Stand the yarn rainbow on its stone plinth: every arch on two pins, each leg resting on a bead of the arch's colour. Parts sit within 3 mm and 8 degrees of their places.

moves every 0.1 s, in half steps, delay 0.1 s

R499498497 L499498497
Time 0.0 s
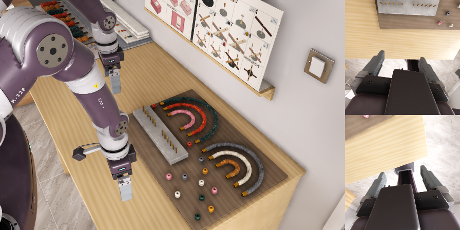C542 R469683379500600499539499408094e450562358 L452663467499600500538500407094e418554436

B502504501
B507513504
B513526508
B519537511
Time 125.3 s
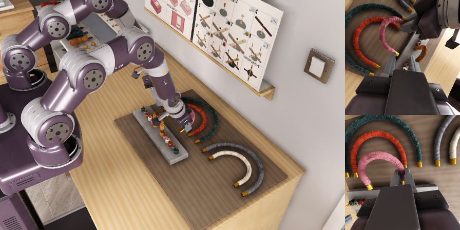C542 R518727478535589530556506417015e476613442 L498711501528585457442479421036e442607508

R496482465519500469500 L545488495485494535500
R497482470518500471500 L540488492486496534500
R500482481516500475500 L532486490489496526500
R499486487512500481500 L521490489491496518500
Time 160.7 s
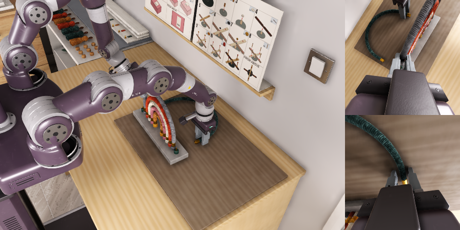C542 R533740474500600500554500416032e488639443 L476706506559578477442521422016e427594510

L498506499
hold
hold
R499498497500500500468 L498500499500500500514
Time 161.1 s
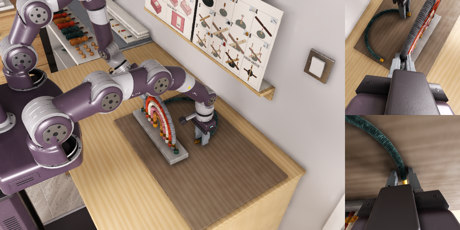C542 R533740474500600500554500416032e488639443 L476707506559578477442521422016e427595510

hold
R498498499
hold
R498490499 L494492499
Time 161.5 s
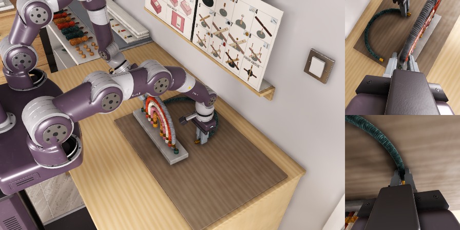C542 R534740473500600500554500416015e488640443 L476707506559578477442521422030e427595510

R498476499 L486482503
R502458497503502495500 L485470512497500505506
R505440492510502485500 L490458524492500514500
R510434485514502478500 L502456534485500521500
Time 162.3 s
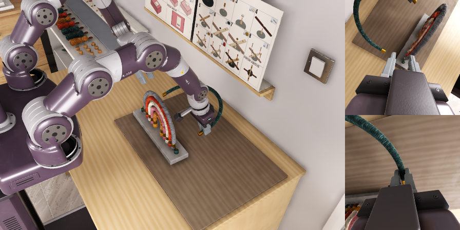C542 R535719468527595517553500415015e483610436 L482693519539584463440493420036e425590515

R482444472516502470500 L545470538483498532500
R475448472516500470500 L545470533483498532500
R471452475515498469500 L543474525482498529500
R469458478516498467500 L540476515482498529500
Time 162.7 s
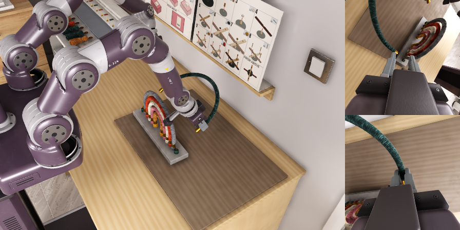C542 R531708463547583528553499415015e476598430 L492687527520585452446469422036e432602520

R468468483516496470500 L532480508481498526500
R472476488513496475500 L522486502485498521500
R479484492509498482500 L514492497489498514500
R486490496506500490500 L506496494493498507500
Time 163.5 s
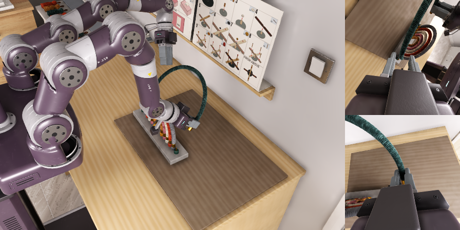C542 R524702460562569538554497416015e472596428 L498684528506581442454451426036e439621523

hold
R500498500
hold
hold
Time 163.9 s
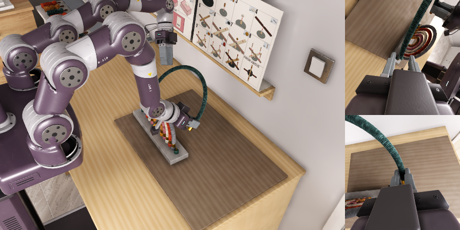C542 R524703460562569538554497416015e472596428 L498684528506581442454451426036e439621523

R498498499
L497498498
hold
L497506493
L500514488501502498500
L501522484
L500526481499500497500
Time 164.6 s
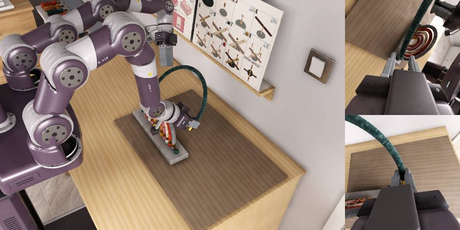C542 R524703460562569538554497416015e472596428 L498686527506581442453451426036e440621522

L500522481
L498516485
hold
hold
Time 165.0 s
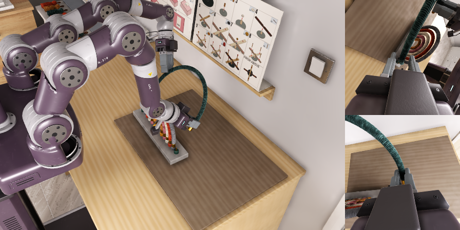C542 R524703460562569538554497416015e472596428 L498691523507581442453451426036e440620521

R498498499 L498498499
L498498499502500501464
hold
hold
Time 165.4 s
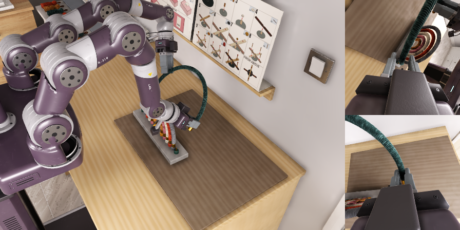C542 R524703460562569538554497416015e472596428 L499691524507581442453452426016e440620521

hold
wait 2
R498498499500500500514
hold
hold
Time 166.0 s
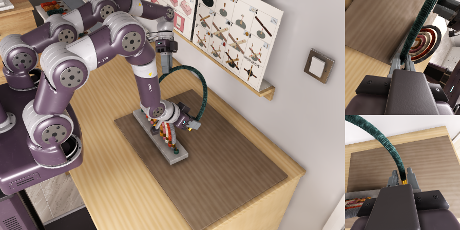C542 R524703460562569538554497416029e472596428 L498691524506582443453452426016e440620521

hold
R493492496
R485484490
R485472474500504500521 L497498498500500496500
R497462451500510500500 L494500499504500490500
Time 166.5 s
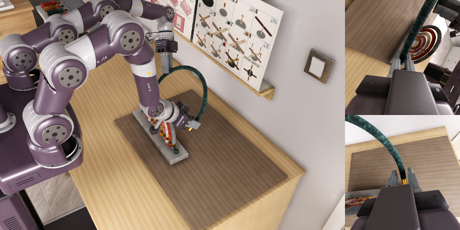C542 R523700458562569538554497416030e470593426 L499691524507582443453452426016e440620521

R516460432500516500500 L489504498508502484500
R538464420501522498500 L483506494514502478500
R550472416500524500500 L478506491517500473500
R554474418500524500500 L468506487519500469500
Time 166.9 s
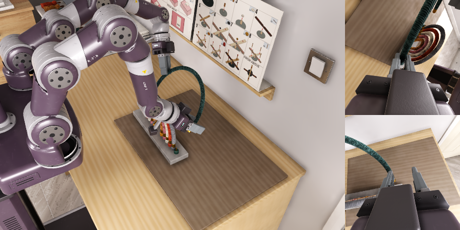C542 R528693444566569530543498410050e470587417 L496693523517584449447465423016e436606519

R544478433498520499500 L458504483519502469500
R530482452498514499500 L452504479519502469500
R515488472500508500500 L449504475519502469500
R505494489500504500500 L449502473520502468500
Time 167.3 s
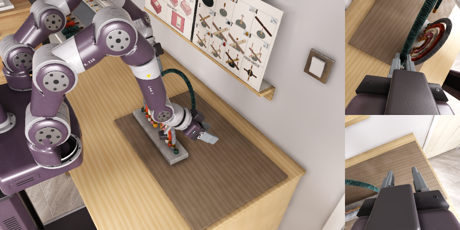C542 R536689431569569521532497405050e470585411 L488694519537585462441490420016e427592514

L451502472519502469500
L455504474518502471500
L462510478515502476500
L467518484510500485500
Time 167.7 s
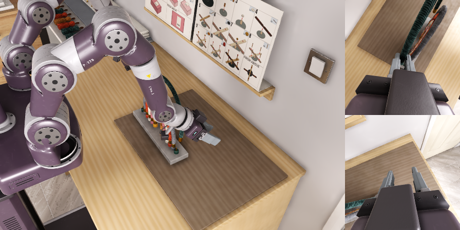C542 R537689430570569520531497405050e470585411 L477696513554580474441514421016e421587511

Re503500502 L477522488e496516500
L483520489501500498500
L488512493
L493504496
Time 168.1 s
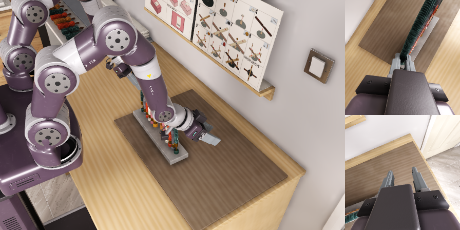C542 R537689431570569520531497405050e470585411 L473700511557579476442519421016e421590511

hold
hold
L503502502
L506508501499500497500
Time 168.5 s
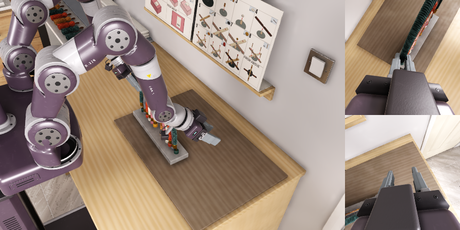C542 R537689431570569520531497405050e471585411 L473701511557579476441519421016e421590511

L504510500
L502508501
L498508499
L497510498
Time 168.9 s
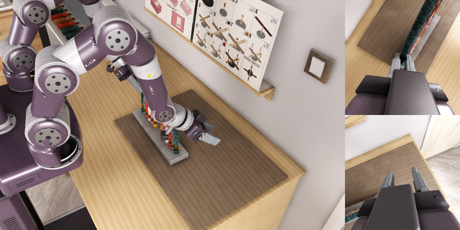C542 R537689431570569520531497405050e471585411 L474703511558578476442519421016e423592512

L498514499
L499514497
L500510496
hold
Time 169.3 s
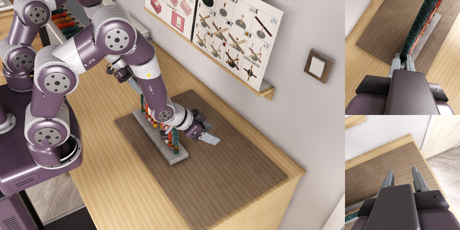C542 R537689431570569520531497405050e471585411 L473706511558578476442519421016e424594513

hold
hold
L497498501500500500500
hold
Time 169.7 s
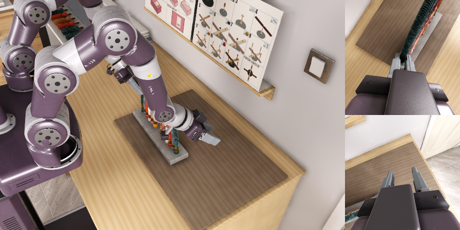C542 R537689430570569520531497405050e471585411 L474706511558578477442520421016e424594513

R498498499
hold
L498500499500500500518
hold
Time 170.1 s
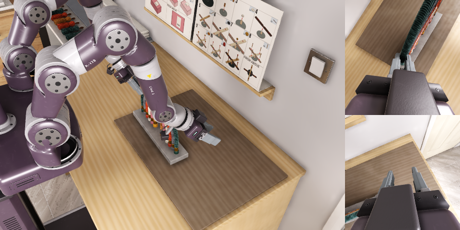C542 R537689430570569520531497405050e471585411 L473706511558578477442520421021e424594513

L498498499
L492488502498500499500
L482478506498500499516
L468456510
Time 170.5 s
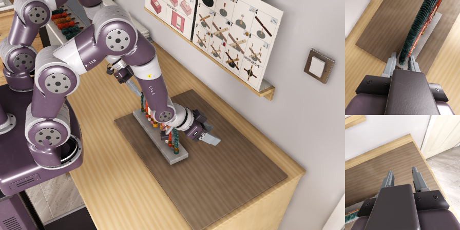C542 R537689430570569520531497405050e471585411 L473704511558578476442519421048e422592514

L457432516499500502500
L451418519
L452418517
L464434513
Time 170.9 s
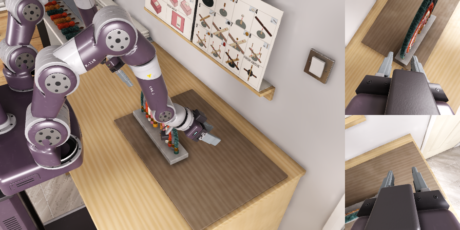C542 R537689430570569520531497405050e471585411 L463690515558578476442519421050e408579510

L475456510
L487478506
L494492501
hold
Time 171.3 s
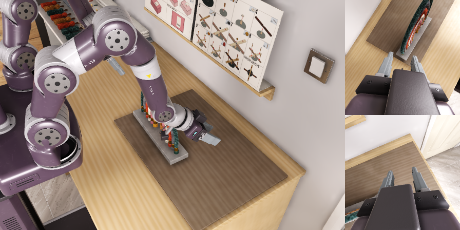C542 R537689430570569520531497405050e471585411 L459682517558578476442519421050e403575508

hold
hold
hold
hold
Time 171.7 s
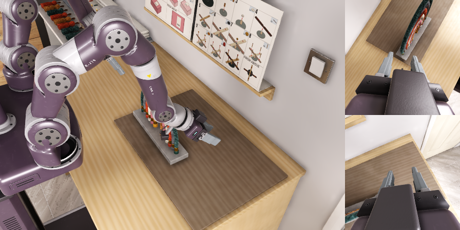C542 R537689430570569520531497405050e471585411 L459682517558578476442519421050e403575508

hold
hold
L498498499
hold
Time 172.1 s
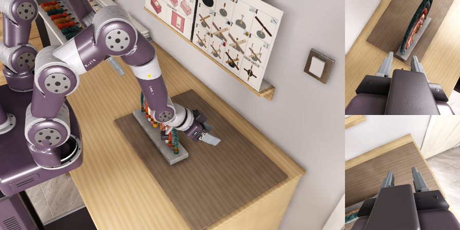C542 R537689431570569520531497405050e471585411 L459682517558578476442519421050e403575508

done
